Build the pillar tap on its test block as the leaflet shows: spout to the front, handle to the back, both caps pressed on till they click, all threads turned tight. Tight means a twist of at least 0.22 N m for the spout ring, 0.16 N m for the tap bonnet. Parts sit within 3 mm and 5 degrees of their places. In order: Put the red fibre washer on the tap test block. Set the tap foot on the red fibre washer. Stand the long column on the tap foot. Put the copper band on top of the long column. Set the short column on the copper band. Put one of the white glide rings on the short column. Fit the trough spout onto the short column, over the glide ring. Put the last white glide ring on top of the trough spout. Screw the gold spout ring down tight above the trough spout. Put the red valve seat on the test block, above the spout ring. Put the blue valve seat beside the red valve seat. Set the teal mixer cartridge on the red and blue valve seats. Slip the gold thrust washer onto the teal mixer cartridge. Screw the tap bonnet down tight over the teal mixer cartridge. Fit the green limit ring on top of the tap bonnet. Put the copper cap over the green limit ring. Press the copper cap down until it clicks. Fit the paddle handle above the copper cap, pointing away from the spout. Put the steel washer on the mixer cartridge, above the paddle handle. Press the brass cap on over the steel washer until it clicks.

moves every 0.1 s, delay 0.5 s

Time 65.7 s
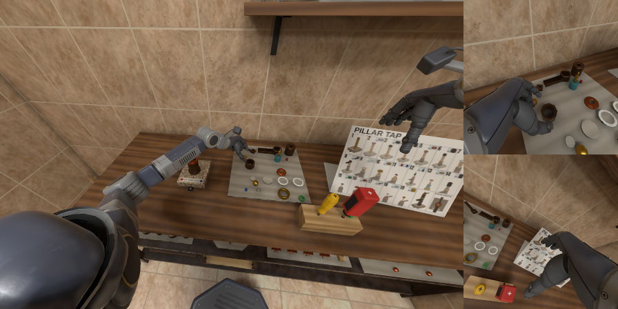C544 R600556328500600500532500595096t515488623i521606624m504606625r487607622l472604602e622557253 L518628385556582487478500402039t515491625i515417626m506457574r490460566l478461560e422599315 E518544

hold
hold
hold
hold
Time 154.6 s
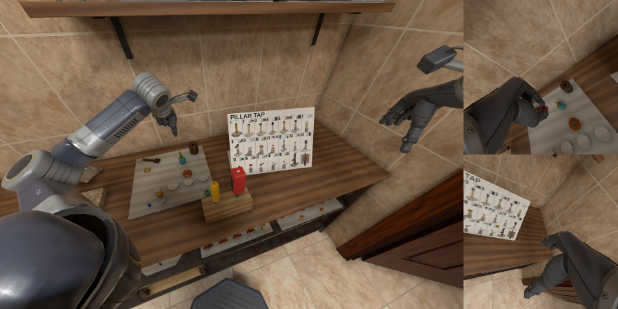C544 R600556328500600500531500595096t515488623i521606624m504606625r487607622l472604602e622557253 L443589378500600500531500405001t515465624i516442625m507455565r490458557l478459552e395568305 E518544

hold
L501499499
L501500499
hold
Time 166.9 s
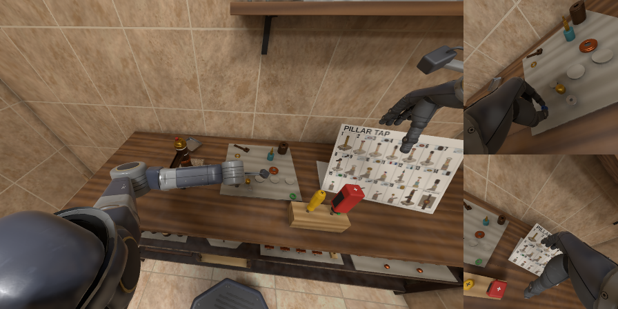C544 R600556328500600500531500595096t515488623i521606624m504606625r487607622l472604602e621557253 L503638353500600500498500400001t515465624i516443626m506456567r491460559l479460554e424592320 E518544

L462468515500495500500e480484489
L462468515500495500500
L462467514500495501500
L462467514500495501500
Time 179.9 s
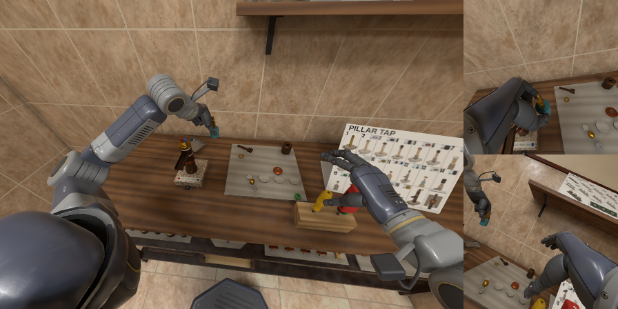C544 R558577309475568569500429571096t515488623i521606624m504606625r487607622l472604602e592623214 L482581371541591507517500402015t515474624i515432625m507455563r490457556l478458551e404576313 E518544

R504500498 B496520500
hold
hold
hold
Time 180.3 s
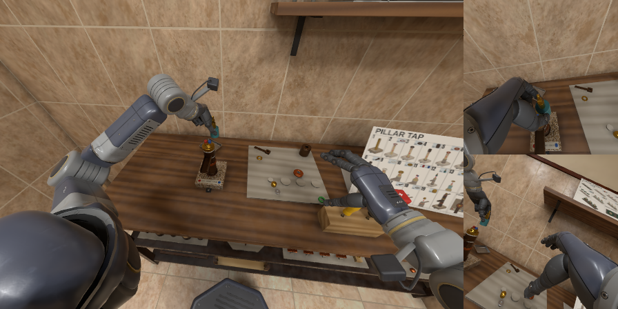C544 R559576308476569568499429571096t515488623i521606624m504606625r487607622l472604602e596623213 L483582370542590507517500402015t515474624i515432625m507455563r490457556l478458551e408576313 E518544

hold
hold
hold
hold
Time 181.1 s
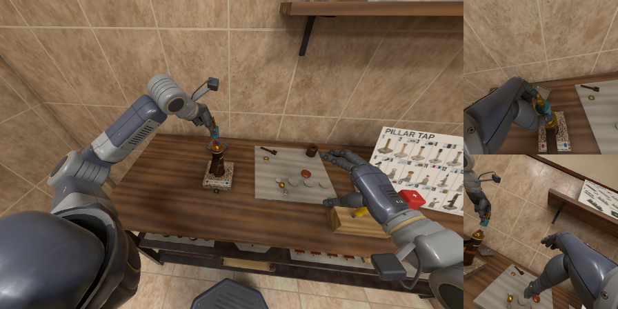C544 R558576309475569568500429571096t515488623i521606624m504606625r487607622l472604602e592623213 L483581371542591507517500402015t515474624i515432625m507455563r490457556l478458551e404576313 E518544

L502509499
hold
hold
hold
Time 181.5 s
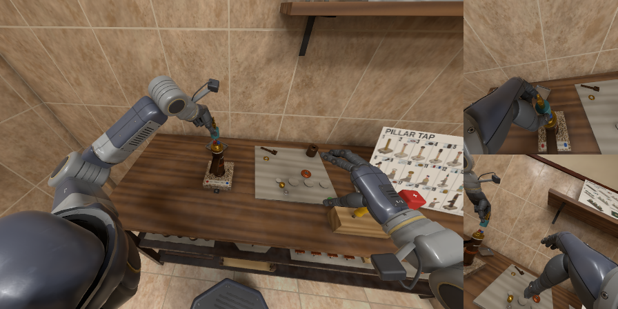C544 R558577309475569568500429571096t515488623i521606624m504606625r487607622l472604602e592623214 L483583370542591507517500402015t515474624i515432625m507455563r490457556l478458551e404576313 E518544

hold
R503507496502499500500e472514491
R507511494506498500500e440527487
R509512493506499501500e419530501 L500500498
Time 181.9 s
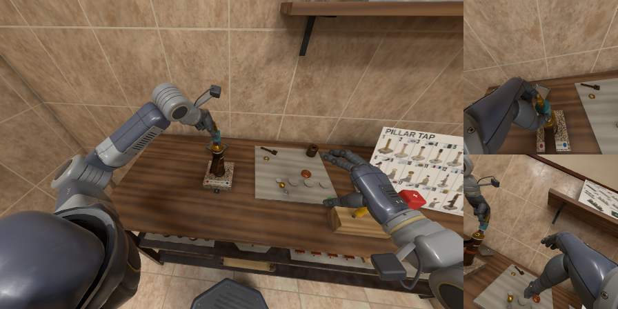C544 R558576309475569568500429571096t515488623i521606624m504606625r487607622l472604602e592623213 L484586370542591507517500402015t515474624i515432625m507455563r490457556l478458551e404579313 E518544

R507509494506499501500e412523523
R506505496508498499500e415512541
R507505495508498499500e423499549
R507510493508497500500e430488548
R509518490512496500500e443482535
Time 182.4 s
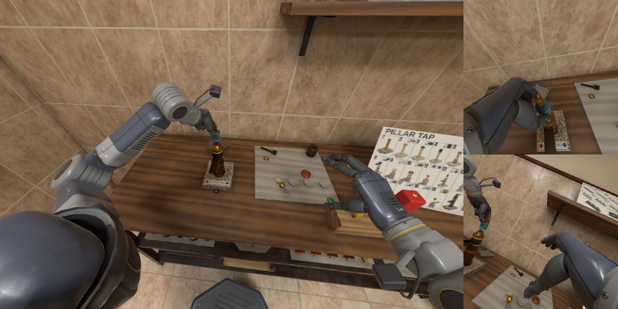C544 R560580307474565572499426567096t515488623i521606624m504606625r487607622l472604602e579629210 L484586370542591507517500402015t515474624i515432625m507455563r490457556l478458551e404579313 E518544

R513523488515495500500e465486517
R516524488516495500500e487494503
R518524488516495501500e500501495
R518524488516496501500e509506488
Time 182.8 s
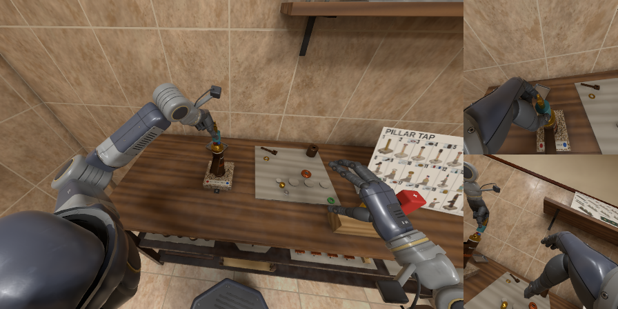C544 R564582306472556578498418558096t515488623i521606624m504606625r487607622l472604602e541635227 L484586370542591507517500402015t515474624i515432625m507455563r490457556l478458551e405579312 E518544

R518524488517496500500e515509484
R517523489517496500500e520510482
R517523489516495500500e524509482
R516523490515495500500e527508483
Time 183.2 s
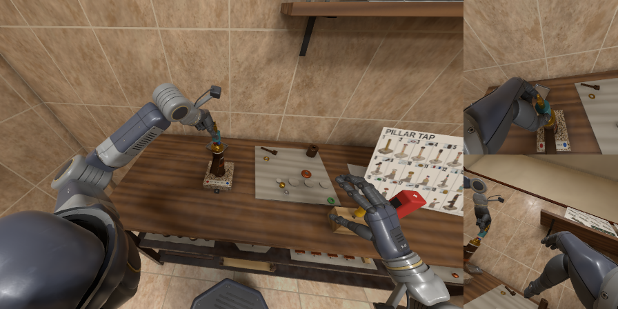C544 R569591302466536587495407537096t515488623i521606624m504606625r487607622l472604602e523628237 L484586370542591507517500402015t515474624i515432625m507455563r490457556l478458551e405579313 E518544

R515521491514496501500e526507486
R512516493511497501500e522505490 L500499499t500482495i503517496
R508510495507498500500e516503493
hold
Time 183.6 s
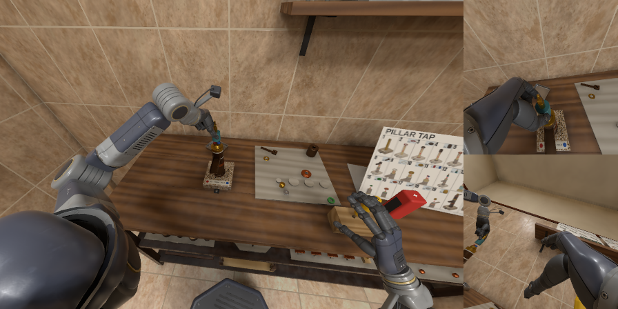C544 R576601297460512591494401510096t515488623i521606624m504606625r487607622l472604602e528631231 L484586370542591507517500402015t515474624i515432625m507455563r490457556l478458551e405579313 E518544

hold
R500500499500500500500 L500501498500501500500
R500500499 L500504497499501500500
L500506497
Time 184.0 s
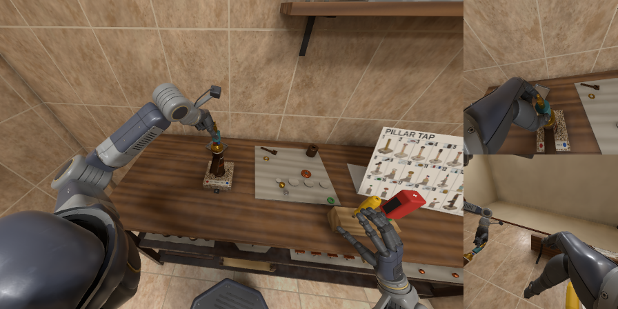C544 R582608293455494589494401490096t515488623i521606624m504606625r487607622l472604602e538634225 L484586370542591507517500402015t514474624i515431625m507455563r490457556l478458551e404579313 E518544

L500506498t503483495
L500505499
L500505499
L500503499
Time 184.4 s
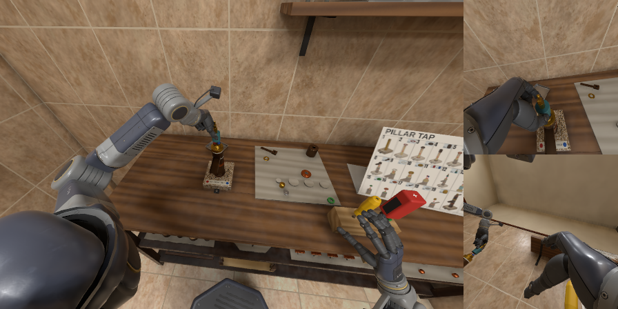C544 R582609293455493589494401489096t515488623i521606624m504606625r487607622l472604602e541635225 L484587370542591507517500401015t513474624i515431625m507455563r490457556l478458551e404579312 E518544

hold
hold
hold
hold
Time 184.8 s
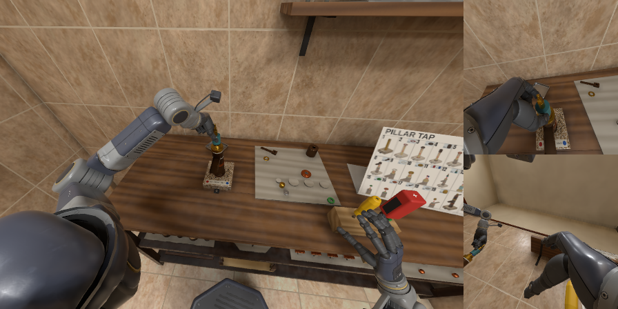C544 R582609293455493589494401489096t515488623i521606624m504606625r487607622l472604602e540635225 L484590370542591506516499401015t514473624i515431625m507455563r490457556l478458551e404581312 E518544

L501499498
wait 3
Lt502491498i501509498
L501498499t500501500i500501500
Lt500501500i500498500
L500498499t500502500i500497500
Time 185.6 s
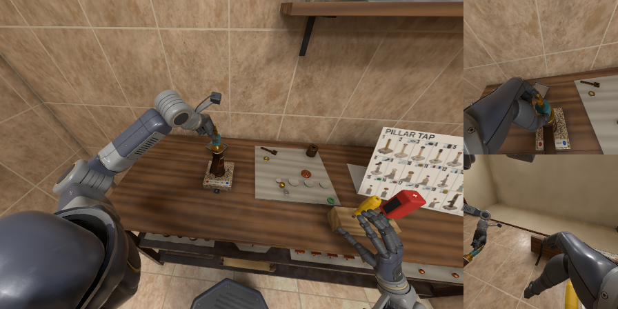C544 R582609293455493589494401489096t515488623i521606624m504606625r487607622l472604602e540635225 L484590370542591506517499401015t514473624i515431625m507455563r490457556l478458551e404582311 E518544

L500497499t500503500i500496500
L500496499t500504500i500497500
L500492498m500501502r500501502l500501501
L502487499m500501506r500502504e501489505
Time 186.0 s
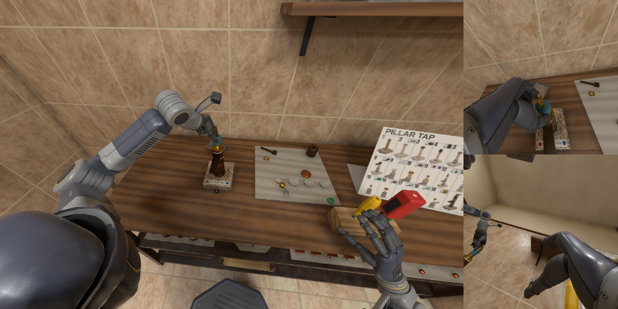C544 R582609293455493589494401489096t515488623i521606624m504606625r487607622l472604602e540635225 L485590370542591506516499401017t514475624i515430626m507455563r490457556l478458551e404582311 E518544

L508481502t501501500m500502507r500503505l501502505e506483511
L514479504500499500500t501501500m500501507r500501506l500500504
L516486505m499500505r500500504l500501503
L513494504r500499503l500500502
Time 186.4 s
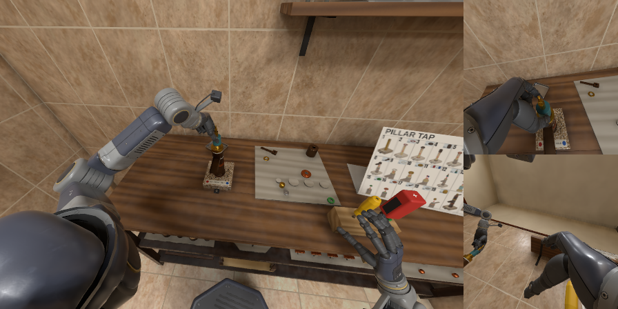C544 R582609293455493589494401489096t515488623i521606624m504606625r487607622l472604602e540635225 L484589370542591506517499401023t514479624i515426626m507455563r490457556l478458551e405581312 E518544

L507498502501499500500m500499502r500500502
Lr500500502l501500502
hold
Lr500501501
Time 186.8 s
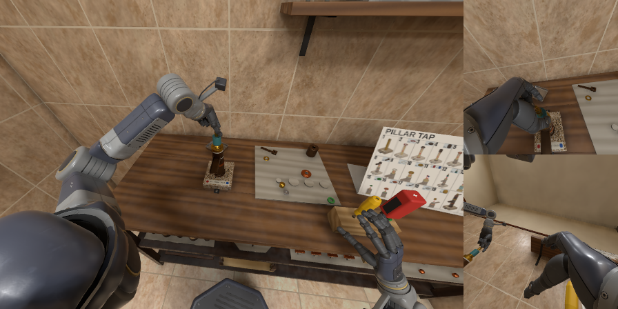C544 R582609293455493589494401489096t515488623i521606624m504606625r487607622l472604602e540635225 L489581371542591506517499402023t515480624i515426626m507457571r490459562l478460556e407575316 E518544

L500499499l500500501
Lt500504501i499496501
Lt500513502i499485502
Lt500524501i500477500
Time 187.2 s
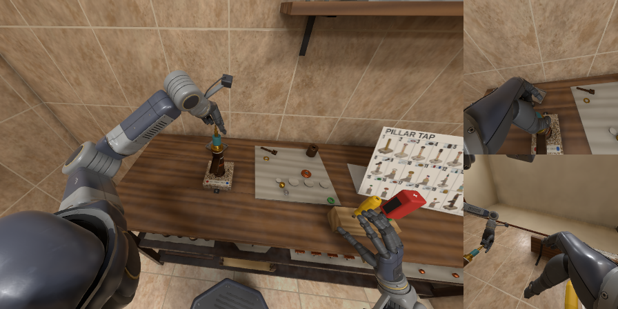C544 R582609293455493589494401489096t515488623i521606624m504606625r487607622l472604602e540635225 L491580372542591507518499402024t515480624i515425626m506456574r490459565l479460558e410573319 E518544

Lt500526498i501476497
Lt500519497i501484496
hold
hold
hold
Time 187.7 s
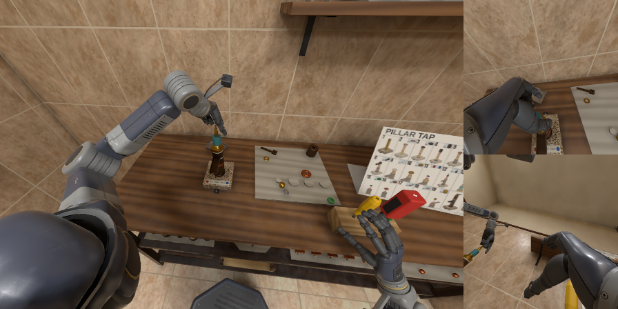C544 R582609293455493589494401489096t515488623i521606624m504606625r487607622l472604602e540635225 L491580373542591507518499402039t515489626i514414628m506456574r490460566l479460559e410573319 E518544

hold
L502489499t500495501i500504501
L506482501t500485501i500516501
L518498507500499500500t500484499i500518497
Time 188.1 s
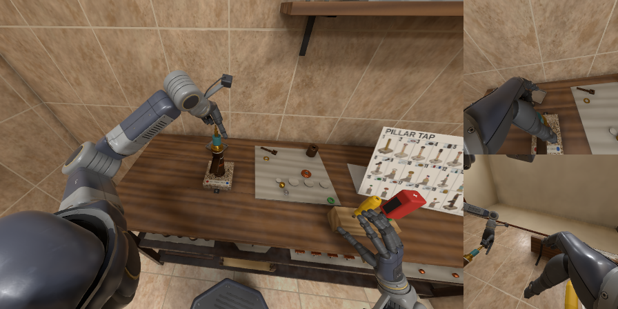C544 R582609293455493589494401489096t515488623i521606624m504606625r487607622l472604602e540635225 L491580373542591507518499402072t515512623i515394624m506456574r490460566l479460559e410573319 E518544

L531519513500498499500t500487495i500514492e523504513
L536532516500497499500t500489489i501513484e524509512
L536536516501497499500t501489485i501511487e527512511
L535537515501497499500t501489488i501510492e526515509
L534537514501497499500t500494493i500502498e528515508
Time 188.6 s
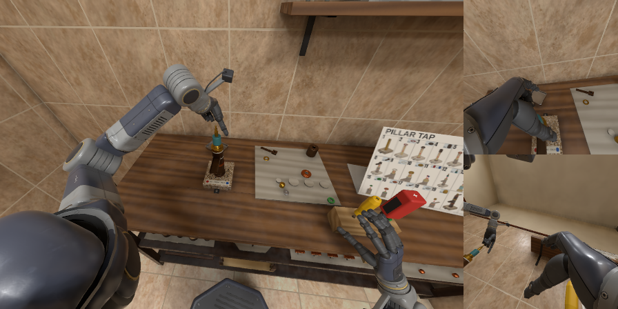C544 R582609293455493589494401489096t515488623i521606624m504606625r487607622l472604602e540635225 L492577373542591507518499402062t515506624i515401625m506456574r490460566l479460559e412570320 E518544

L534537514i500503499e530514507
L535538515501497500500t500498499i500501500e532513506
L535538515501497499500t500497499i500504499e534512505
L535537515501497499500t501498500i500501500e535512503
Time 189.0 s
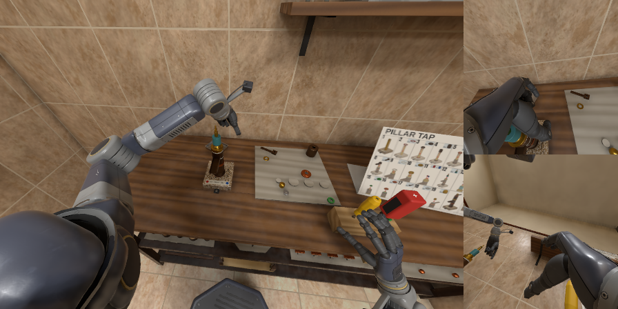C544 R582609293455493589494401489096t515488623i521606624m504606625r487607622l472604602e540635225 L507589380542590509522499402033t516488614i516423610m506456574r490460566l479460559e422574325 E518544

L534537515501497499500t500498500i500502500e537512501
L534537515501497499500t501495499i501505499m500500497r500500498l500500498e539509500
L533538514t500499500i500499500m500500501r500500501l500500501
L530536513501498499500m500500501r500500501
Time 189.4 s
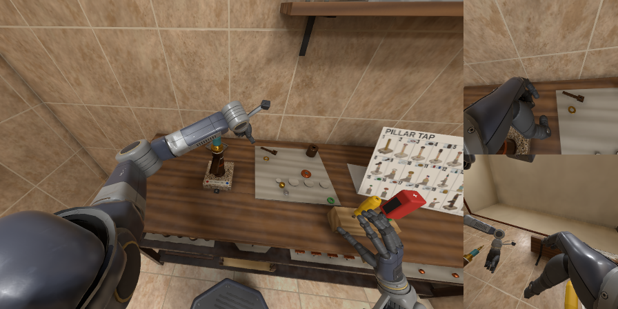C544 R582609293455493589494401489096t515488623i521606624m504606625r487607622l472604602e540635225 L522605387542590511525499403024t516481607i517427607m506456574r490460566l479460559e436580329 E518544

L521532509
L511527505501498499500
L504523502
L501519500
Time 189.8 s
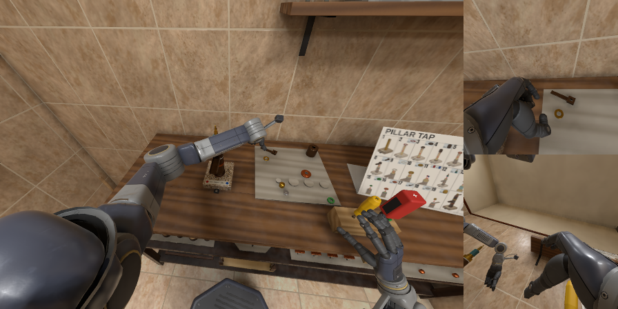C544 R582609293455493589494401489096t515488623i521606624m504606625r487607622l472604602e540635225 L538622394543590513529499404019t516478606i517430607m506456573r490460565l478460559e452584329 E518544

L499511499
hold
L499499500
hold
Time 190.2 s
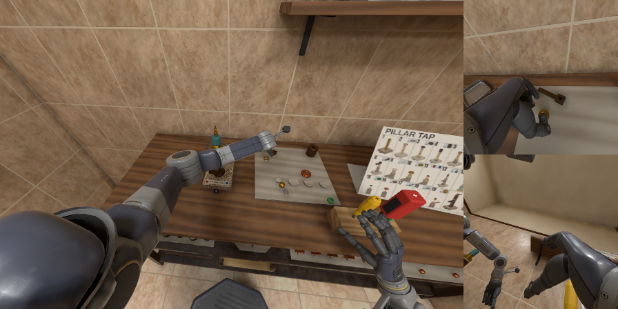C544 R582609293455493589494401489096t515488623i521606624m504606625r487607622l472604602e540635225 L548637398543589514531500405020t516478606i517428607m506456574r490460566l478460560e465588327 E518544

hold
hold
hold
hold
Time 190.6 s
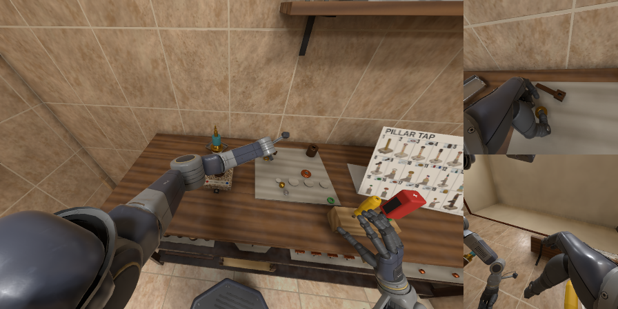C544 R582609293455493589494401489096t515488623i521606624m504606625r487607622l472604602e540635225 L548642399543589515532500405021t516478606i517428607m506456574r490460566l478460560e466590326 E518544

L499499499
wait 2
L498505499e501498501
L497511498
L498513499
L499514499
L499513499
L499511498
L499505499
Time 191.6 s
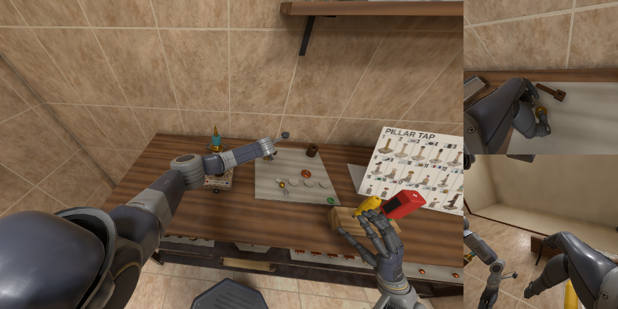C544 R582609293455493589494401489096t515488623i521606624m504606625r487607622l472604602e540635225 L548643399543589514532500405021t516478606i517428607m506456574r490460566l478460560e466590326 E518544

hold
hold
Lt501496500i500504500
Lt501495500
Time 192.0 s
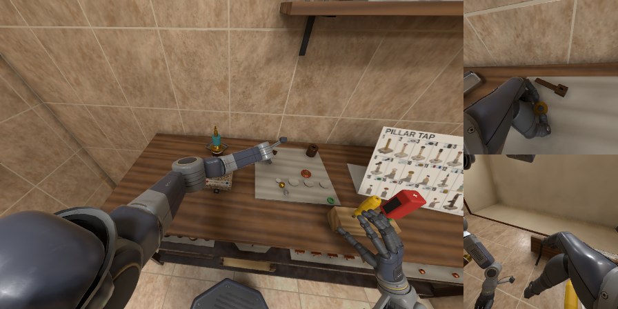C544 R582609293455493589494401489096t515488623i521606624m504606625r487607622l472604602e540635225 L547650399543589515532500405021t516478606i517428607m506456574r490460566l478460560e467592325 E518544

Li501505500
Li500505500
Lt500502500i500501500l501500499
L499500499t500499499i501503499m500500498r500500498l501500498
Lt500497498i501503498m500500497r500500497l501500497
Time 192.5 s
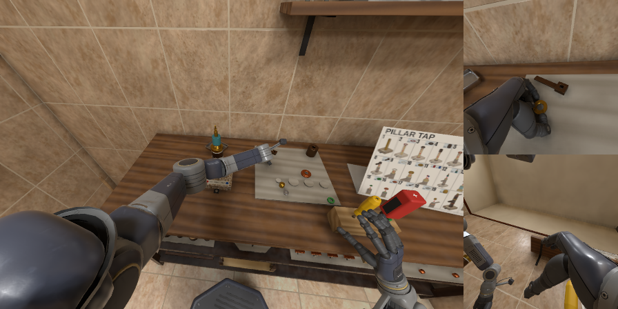C544 R582609293455493589494401489096t515488623i521606624m504606625r487607622l472604602e540635225 L547651399543589515532500405020t516477606i517429607m506456574r490460566l478460560e468592324 E518544

Lm500500497r500500497
Lt500495499i500505499m500500497r500500497l500500497
Lt500497499m500500497r500500497
Lt500498499i500504499m500500497r500500497l500500498
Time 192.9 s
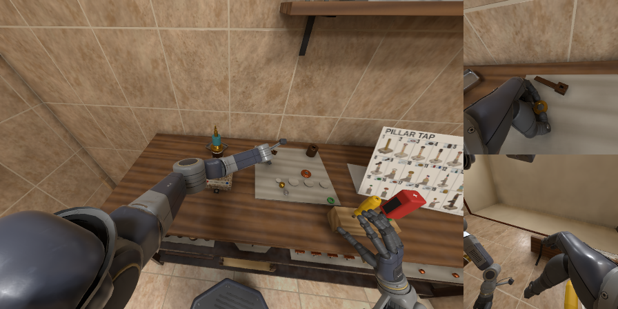C544 R582609293455493589494401489096t515488623i521606624m504606625r487607622l472604602e540635225 L547651399543589515532500405016t517476607i517433608m506456574r490460566l479460560e468592324 E518544

L499498499t500497499m500500497l500499498
L499489499t500498499m500500497r500499498
L499476499m500500499
L499462499r500498500
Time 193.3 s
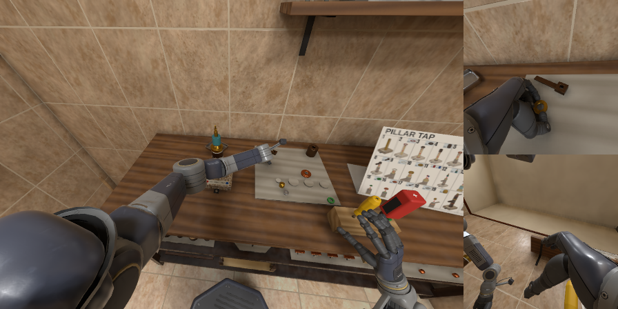C544 R582609293455493589494401489096t515488623i521606624m504606625r487607622l472604602e540635225 L547651399543589515532500405015t517475607i517432608m506456570r490460562l479460556e467593324 E518544

L498452499500501500500m500500501l500500501e491482509
L494447497500503500500m500500501e486478511
L488448494500506500500
L479453490500510500500t500497499
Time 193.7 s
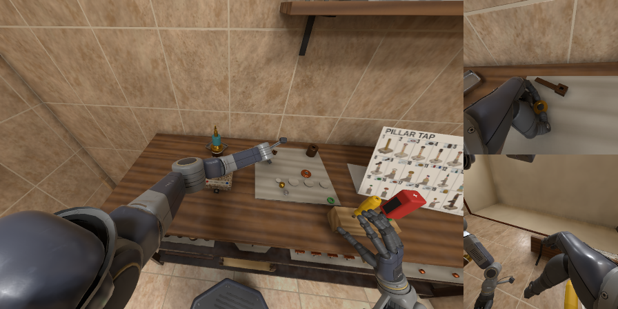C544 R582609293455493589494401489096t515488623i521606624m504606625r487607622l472604602e540635225 L547648399543589515532500405015t518475607i517433608m507456566r490460559l479459554e467592325 E518544

L470458487500514500500i501504498m500500499r499500499l500500499
L465463485499516500500t500496498i501505498m500500498r499500498l500500498
L462468483499518500500m500500497l500499498e453493496
L461470482500519500500r500499498l500499498
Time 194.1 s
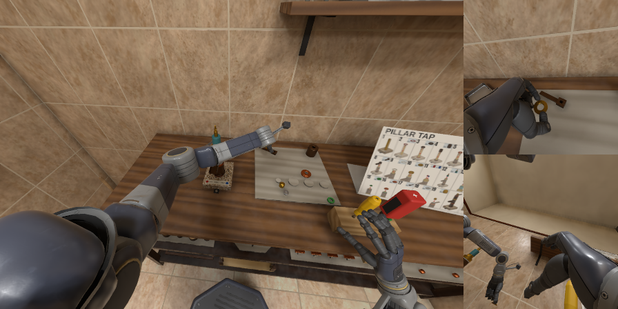C544 R582609293455493589494401489096t515488623i521606624m504606625r487607622l472604602e540635225 L546627398544589514529500404015t518475607i517433608m507456567r490458560l478459554e462585328 E518544

L461470482500519500500m500499498r500499498
L462469482499519500500
L462469483499519500500
L462469483500519500500
